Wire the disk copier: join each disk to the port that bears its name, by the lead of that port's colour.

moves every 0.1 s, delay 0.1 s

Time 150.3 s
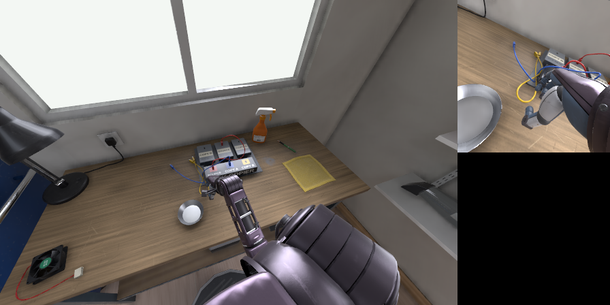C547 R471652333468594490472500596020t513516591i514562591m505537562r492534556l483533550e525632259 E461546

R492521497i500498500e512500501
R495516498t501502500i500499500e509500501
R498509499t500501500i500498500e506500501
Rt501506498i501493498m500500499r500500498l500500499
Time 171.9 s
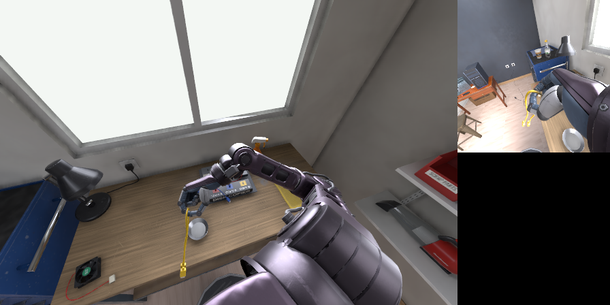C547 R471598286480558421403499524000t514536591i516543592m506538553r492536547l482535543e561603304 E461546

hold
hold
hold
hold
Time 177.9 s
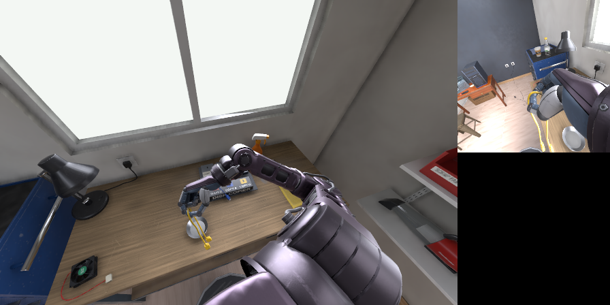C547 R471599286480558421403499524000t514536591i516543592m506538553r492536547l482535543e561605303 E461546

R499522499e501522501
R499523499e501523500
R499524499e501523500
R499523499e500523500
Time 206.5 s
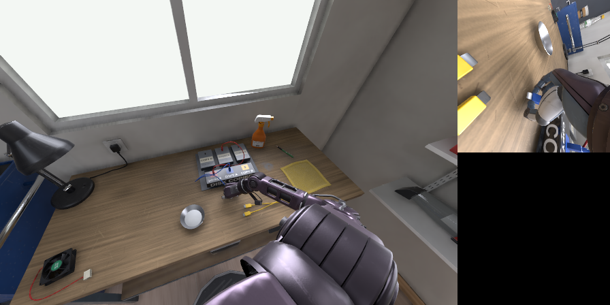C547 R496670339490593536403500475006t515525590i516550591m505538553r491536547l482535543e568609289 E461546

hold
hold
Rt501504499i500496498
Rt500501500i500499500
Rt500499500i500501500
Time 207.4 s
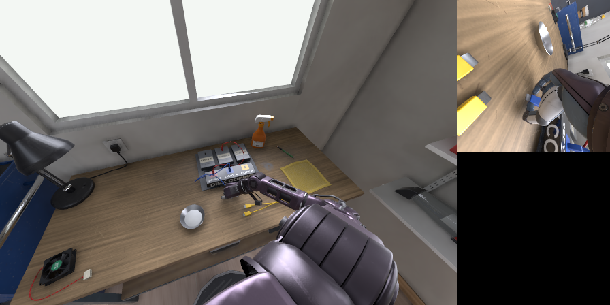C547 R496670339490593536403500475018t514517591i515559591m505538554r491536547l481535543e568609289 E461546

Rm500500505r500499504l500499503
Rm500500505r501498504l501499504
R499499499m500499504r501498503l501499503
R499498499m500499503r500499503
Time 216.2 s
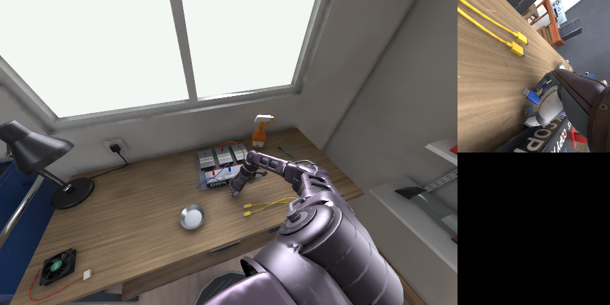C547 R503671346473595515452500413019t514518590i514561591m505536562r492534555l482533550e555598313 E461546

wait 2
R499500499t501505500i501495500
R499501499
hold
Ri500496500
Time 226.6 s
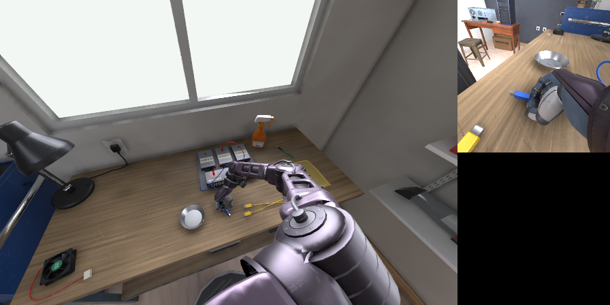C547 R490671321519582446406500467000t515528590i518541591m505537557r492533551l482533546e542600316 E461546

R500499499t501508497i500493495m500500498r500500498l500501498
R500486500t501510496i501490494m500500498r500500498
R499471503500500501500t501509496i501491494r500501498l500501498
R498455511502501506500t500506498i501494496m500501498
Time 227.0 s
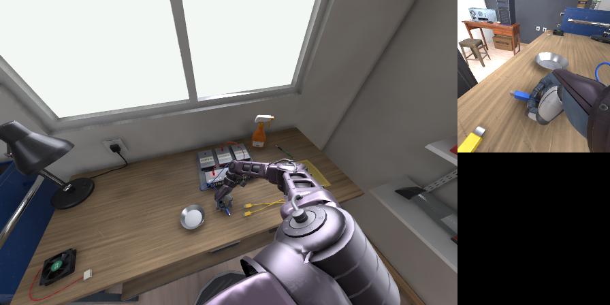C547 R490666321519582446406500467000t515528590i516541591m505537554r492533549l482534544e545598317 E461546

R497448518505503510500i501495497r500501499
R496445525507504514500r500501499
R496447528509504517500i501493496
R496449532512505519500t501508497i501492495r500501499
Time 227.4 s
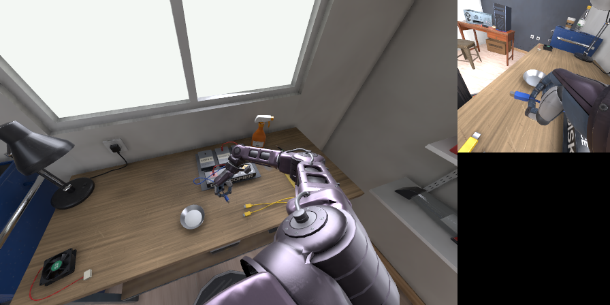C547 R488646331501589454406486470000t514528590i517542592m505538553r492535548l482535543e554589319 E461546

R498452535514506519500t501509496i501491494e520478500
R500458538517507518500t501510496i501491493r500501499e518480499
R502465541519508518500t502511495i502490492e515485498
R504474542521508516500i502489492
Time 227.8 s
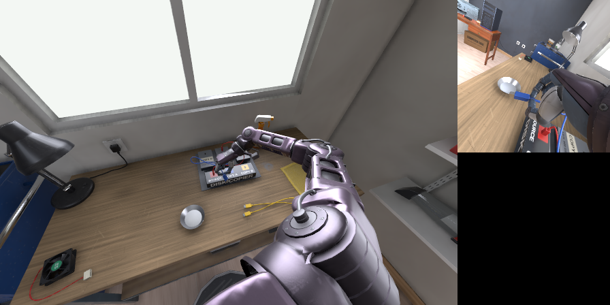C547 R487629347475594475409468474000t514528590i517541591m505538553r492536547l482535543e561581319 E461546

R506481543522509514500
R507488543523509512500t501508497i502492495
R508493544524510510500t501505498i501494496
R508496543524510508500t501506498
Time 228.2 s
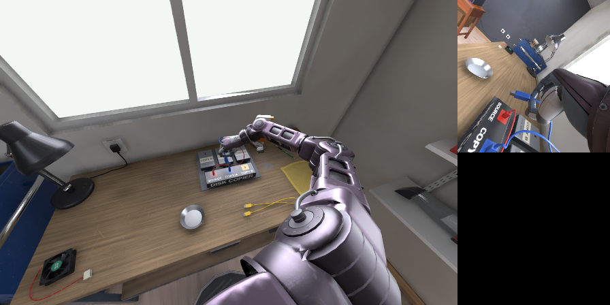C547 R489623365457590508412461473000t514528590i516541592m505538553r492536547l482535543e564580317 E461546

R507497543525510506500t501508497i501492495
R508497544525510503500t502509496i501491494
R509497544526511501500t502510495i501491493
R510495545526511499500t502511495i502490492e493506502
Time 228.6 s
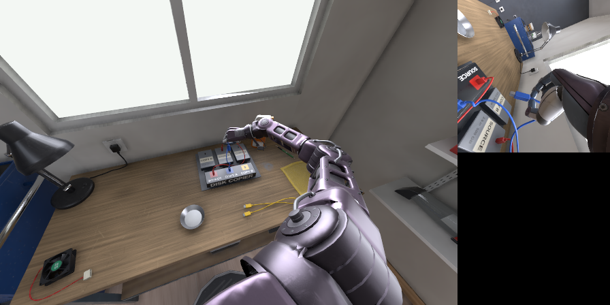C547 R492622384456579543411465473000t514528590i516541592m505538553r492536547l482535543e563583317 E461546

R512493545525512498500i502489492e492505503
R515489546524512496500
R518485546524512494500
R520482543521511493500
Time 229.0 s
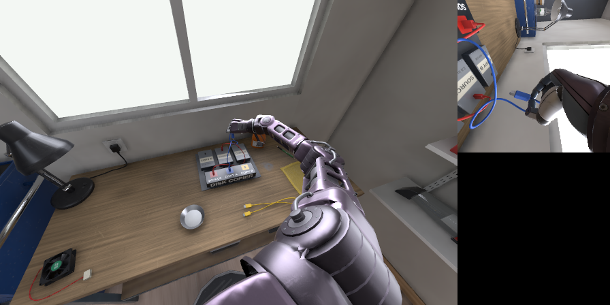C547 R499618404468561573405477477000t514528590i517541591m505538553r492536547l482535543e559585318 E461546

R520480539518509494500
R517483530512507495500
R512487520508505496500
R506492510t502510496i502491494
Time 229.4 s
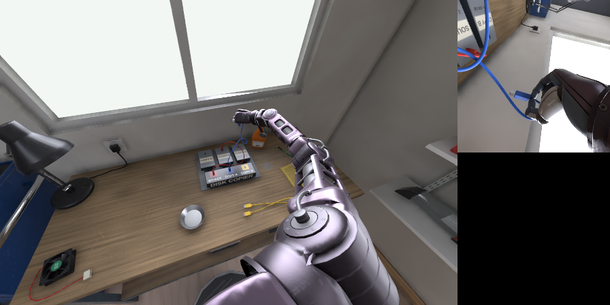C547 R506611417480548585402488484000t514528590i517541591m505538553r492536547l482535543e554584321 E461546

R502496503t501507498i501494496
Rt501505498
Ri501494496
Rt501506498m500500501
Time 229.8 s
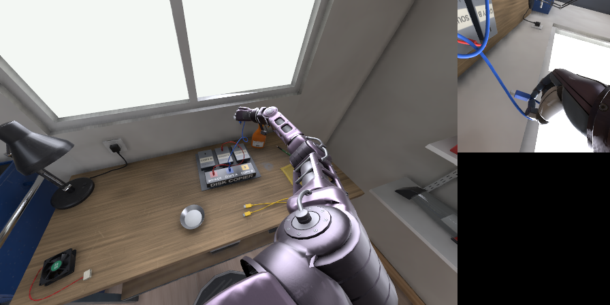C547 R507610419481547586402489484000t514528590i517541592m505538553r492536547l482535543e553584322 E461546

hold
hold
hold
hold
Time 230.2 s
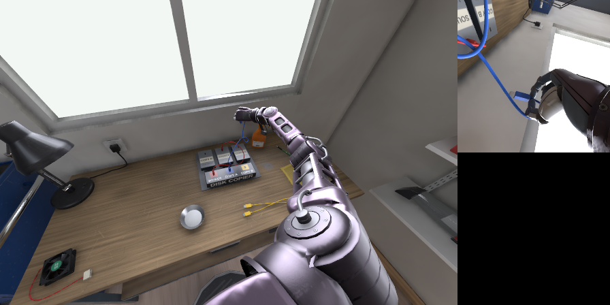C547 R507610419481547586402488484000t514528590i518541592m505538553r492536547l482535543e553584322 E461546

R500498498
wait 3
R499500498
R499505498e501504500
R500512499e501511501
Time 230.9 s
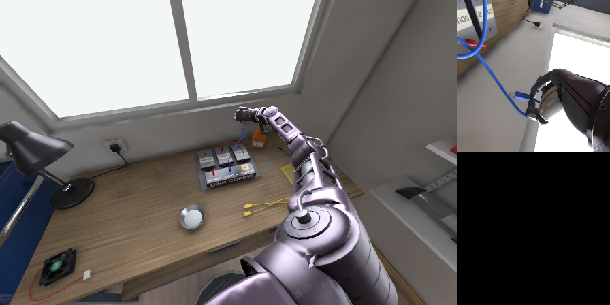C547 R507610418481547586402488484000t514528590i518541592m505538553r492536547l482535543e554584322 E461546

R500518499e500519501
R499524499e498524500
R499529498e496527500
R499525498e497525500
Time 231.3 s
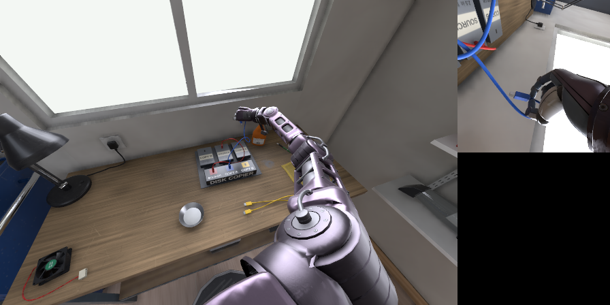C547 R507611418481547586402488484000t514528590i518541592m505538553r492536547l482535543e553585322 E461546

R500522499e499523500
R500522499e499523500
R500521499e500523500
R500522499e500524500
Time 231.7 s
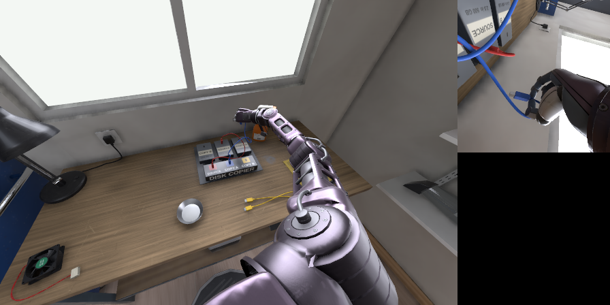C547 R507612418481547586402488484000t514528590i518541592m505538553r492536547l482535543e553586322 E461546

R500522499e500524500
R499523499e500524500
R499524498e499525500
R499523498e499524500
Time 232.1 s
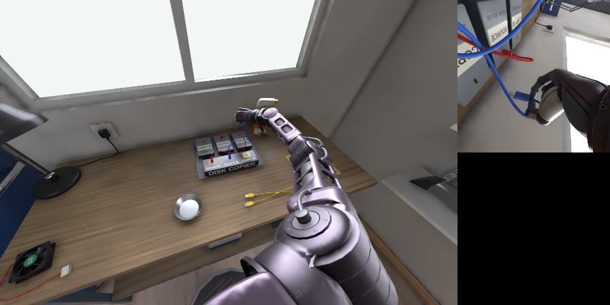C547 R507611418481547586402488484000t514528590i518541592m505538553r492536547l482535543e553585322 E461546

R500521498e500522500
R500519499e500521500
R500517499e501520501
R499511499e502516501
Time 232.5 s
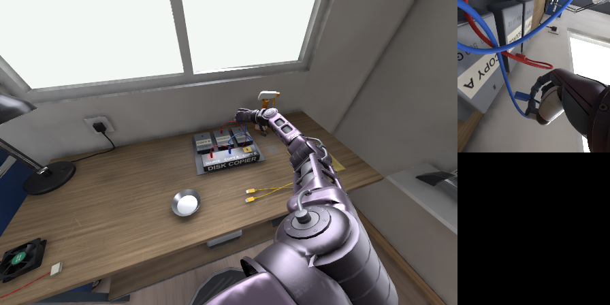C547 R507611418481547586402488484000t514528590i518541592m505538553r492536547l482535543e553585322 E461546

R499504499e501508500
Re499502500
hold
hold
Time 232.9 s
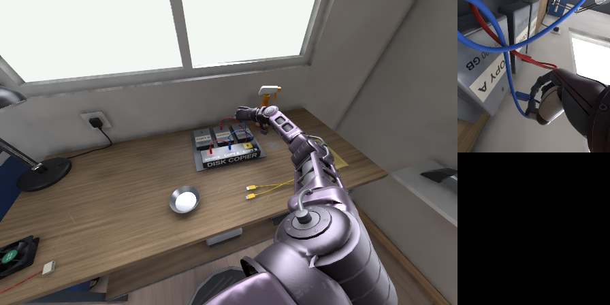C547 R507609418481547586402489484000t514528590i518541592m505538553r492536547l482535543e554583322 E461546

hold
hold
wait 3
R499501499501502503500
R500503500501504506500
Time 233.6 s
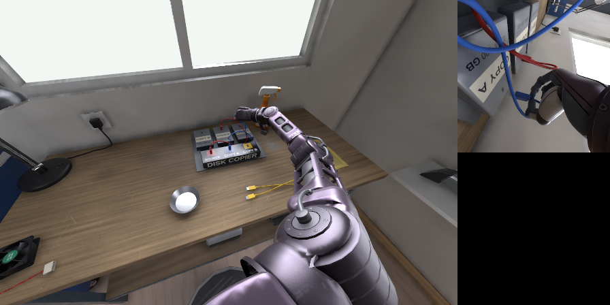C547 R507610419481547586402487485000t514528590i518541592m505538553r492536547l482535543e554584322 E461546

R500505501502505508500
R500505502502506508500
R499504501501505507500
R500503500501504506500
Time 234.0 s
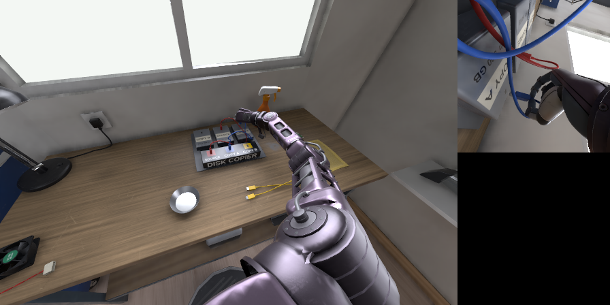C547 R507612419482543588403477492000t514528590i518541592m505538553r492536547l482535543e553588320 E461546

hold
hold
hold
R499499499
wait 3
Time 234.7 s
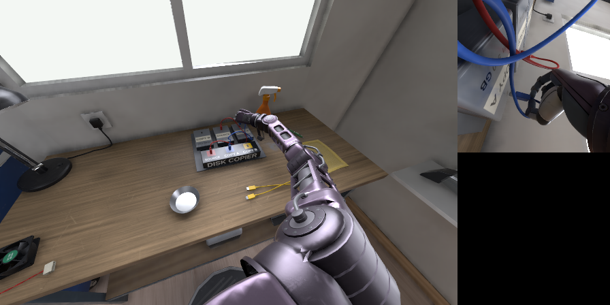C547 R507612420482542589404474493000t514528590i518541592m505538553r492536547l482535543e552590319 E461546

R499499499500499502500
R499499500500498503500
R499501500
R499502499500499501500
R500503499
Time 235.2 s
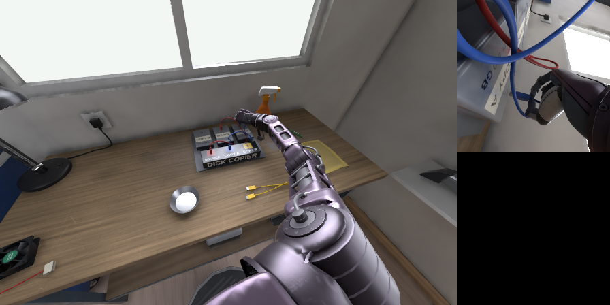C547 R507613420479542588405472491000t514528590i518541592m505538553r492536547l482535543e550590320 E461546

R500503498
R500503495
R500502493
R500502494
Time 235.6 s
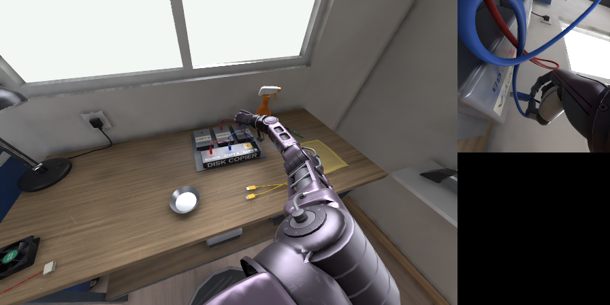C547 R507614419479542588405471491000t513528590i518541592m505538553r492536547l482535543e551591319 E461546

Rt502507497i500493495
Rt502508496i500492494m500500499
R500502499t503509496i501491494
Rt503510496i502490493
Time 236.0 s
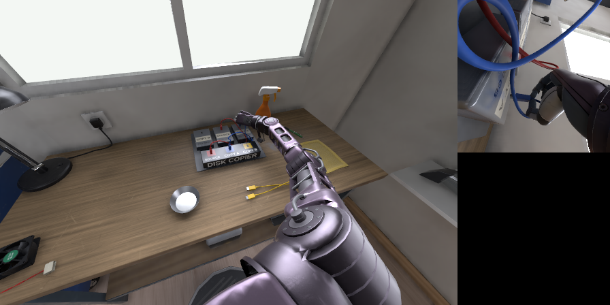C547 R507614418479542589405471491000t512528590i516541591m505538553r492536547l482535543e552592319 E461546

Rt503511495i502489492
hold
hold
R500504498
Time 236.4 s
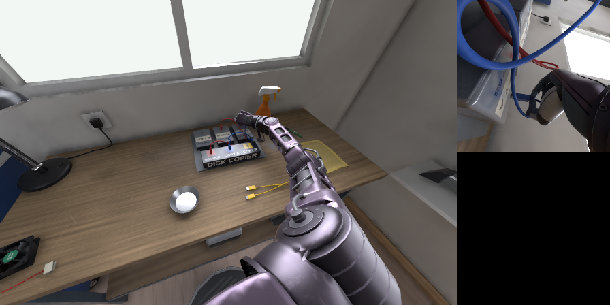C547 R507614418479542588405471491000t512529590i517541591m505538553r492536547l482535543e552592319 E461546

R500507498
R500510498
R500512498
hold
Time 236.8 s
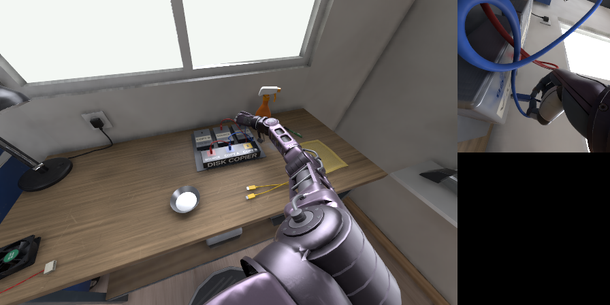C547 R507614419479541589405471491000t512530590i516542592m505538553r492536547l482535543e551592319 E461546

hold
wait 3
R500508499
R500504499
R500501499499501499500
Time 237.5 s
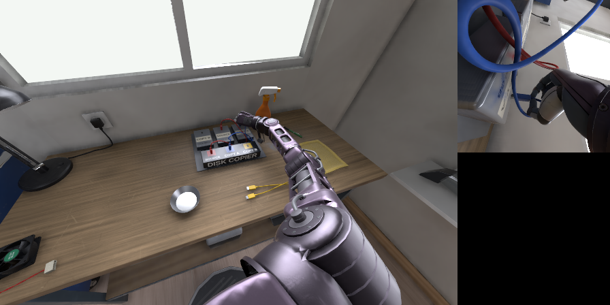C547 R507614419479541589405471491000t512530590i516543592m505538553r492536547l482535543e552592319 E461546

R499496499500502500500
R499495499500504500500
R499494499500505500500t503508496i502490493
Ri501491494
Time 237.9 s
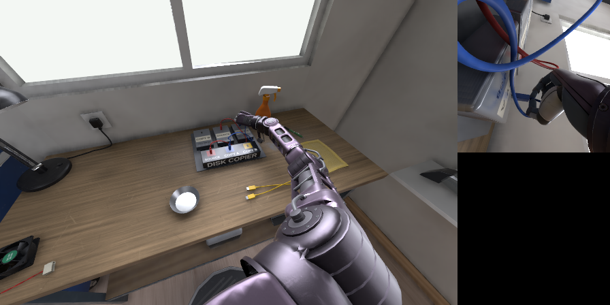C547 R507614418482542589404471495000t513529590i517542591m505538553r492536547l482535543e554592317 E461546

Rt502507497i501492495
R500499499500501500500t502505498i501494496
hold
Rm500500501
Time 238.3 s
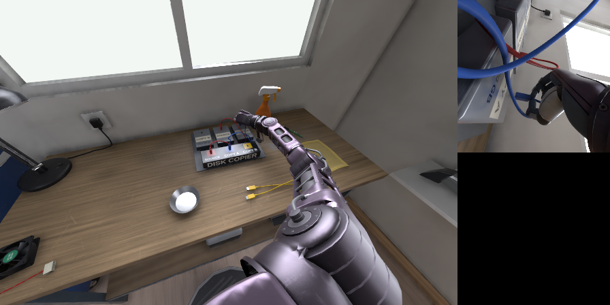C547 R507613418485542589404471497000t513528590i517542592m505538553r492536547l482535543e554591317 E461546

hold
hold
R499499502501498501500
R499498504501496502500
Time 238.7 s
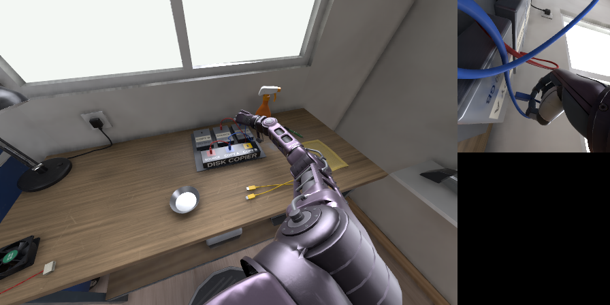C547 R507613418484542589404471497000t513528590i517542591m505538553r492536547l482535543e554592318 E461546

R499499503
R499502501500498501500
R499503500
R499504499
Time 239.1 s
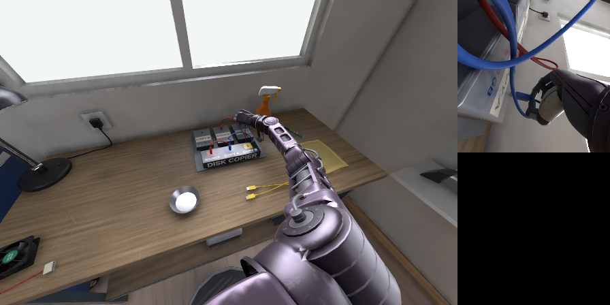C547 R507613419480541589405469493000t513528590i517542591m505538553r492536547l482535543e550592319 E461546

R499503496
R500503493
Rt502507498i501493496
Rt503508497i501492495
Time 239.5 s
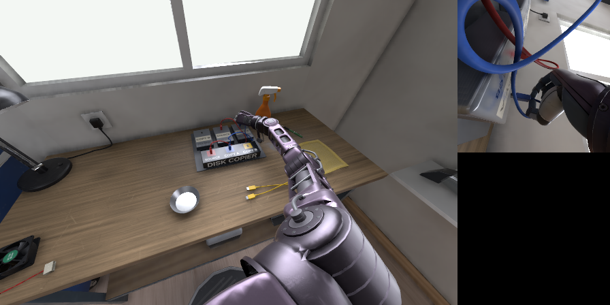C547 R507614418480541589405469493000t512528590i517542592m505538553r492536547l482535543e551593318 E461546

Ri502491494m500500499
R499502498t503509496i502490493
Rt503510495i502489492
Rt503511495
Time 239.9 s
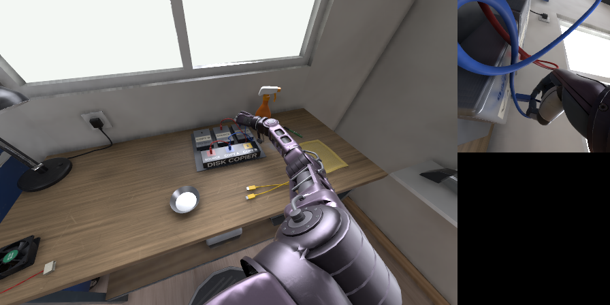C547 R507614418480541589405469493000t512529590i516542591m505538553r492536547l482535543e552593318 E461546

hold
hold
R499505500
R499507500
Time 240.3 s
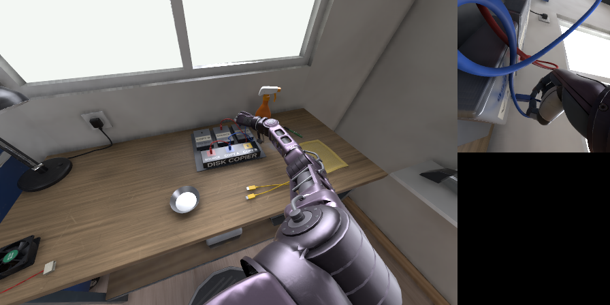C547 R507614418480541589405469493000t512529590i517542591m505538553r492536547l482535543e552593318 E461546

R499509500
R500511499
R500510499
hold
